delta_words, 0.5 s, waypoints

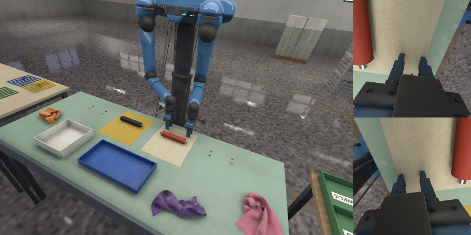R 3 808 1009, 0 100 0, -43 0 -90, 33. L 156 808 937, 0 100 0, 43 0 90, 33. Base. Camera 824, 5 58 81, 100 -8 0

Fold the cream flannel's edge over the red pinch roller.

R down 4 tipright 1 close 3 L down 5 tipaway 0 close 4 B500500500
